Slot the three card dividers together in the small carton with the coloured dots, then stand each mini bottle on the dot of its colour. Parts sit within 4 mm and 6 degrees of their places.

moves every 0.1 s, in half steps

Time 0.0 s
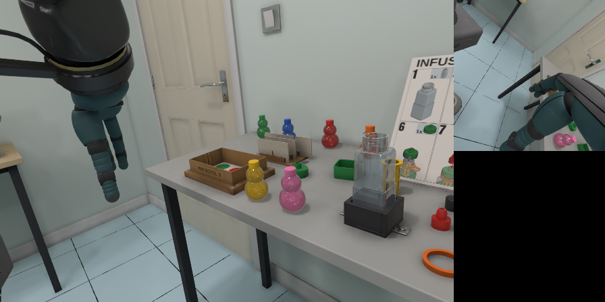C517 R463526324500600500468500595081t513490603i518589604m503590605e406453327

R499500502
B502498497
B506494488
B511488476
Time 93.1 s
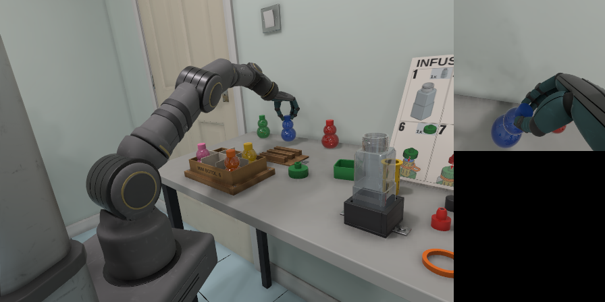C517 R547551502510596527598486513017t513524604i517554605m504553605e482513413

R477388476500510500500
R452396453500514500500
R428418431500518500500
R410450411500518500500
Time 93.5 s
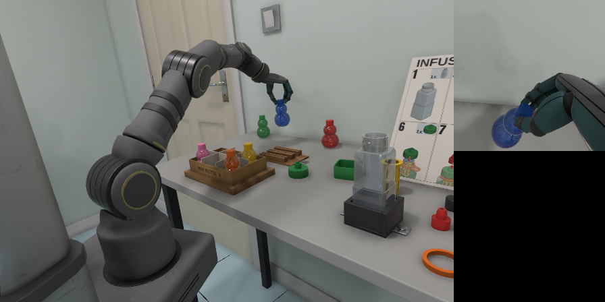C517 R539536495512596527599486506016t513524604i518554605m503553605e477503408

R400476398499520502500
R396492392499520502500
R397500391499520502500
R396502392497520501500
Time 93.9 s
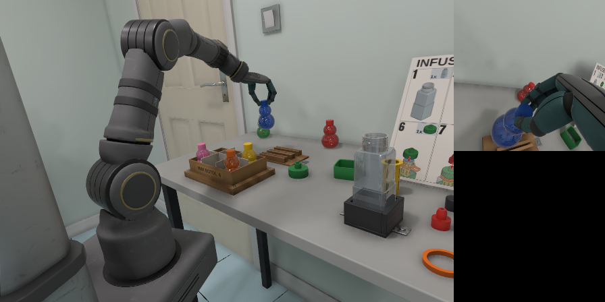C517 R523534479515595526599486496016t513524604i518553605m503553605e465488393

R394502392497520501500
R394502394497520501500
R394500394499520502500
R395502394499520502500
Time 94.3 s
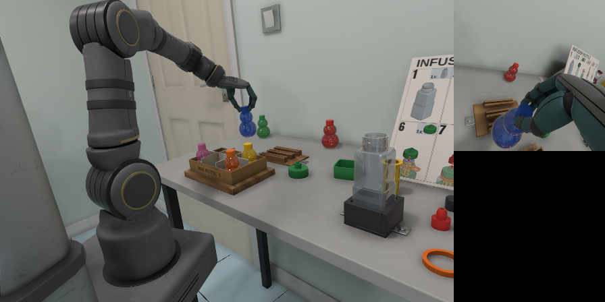C517 R506534462518595524598486485016t513524604i518553605m503553605e451482380

R395502394499520502500
R395504394497520501500e413504414
R400506400497520501500
R417514416497516501500
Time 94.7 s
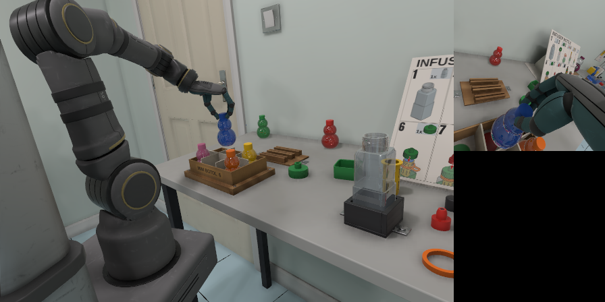C517 R490534446520595522596486475016t512524604i518553605m503553605e437481366

R439522437497512501500
R463520462499508502500
Rt503516495
hold
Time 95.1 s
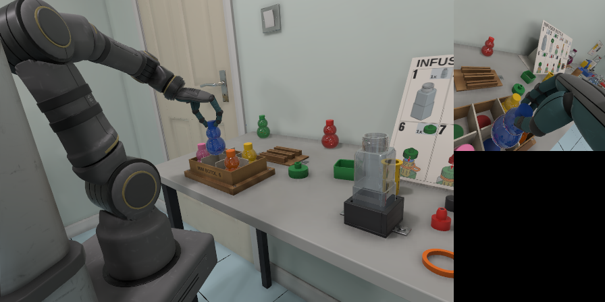C517 R484537439521595521595486471016t513524604i518553605m503553605e431483359

R500502500
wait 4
R501500503
hold
hold
hold
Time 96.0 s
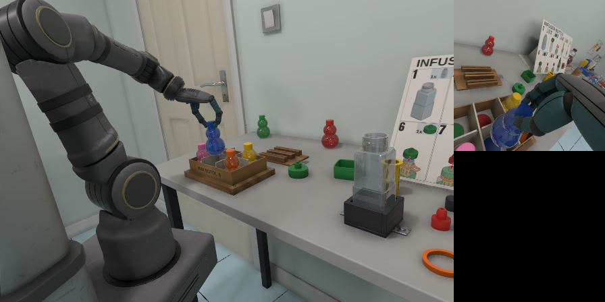C517 R484537439520596521595486471016t514524604i518554605m503553605e432483359

R502526501
R502554501499500502500
R502582501
R500592500
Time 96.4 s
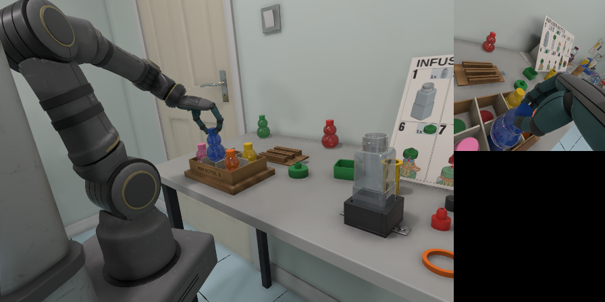C517 R484542439520596521595486471016t514524604i518554605m503553605e433483361

R500580500
R501560498
R501534498
hold
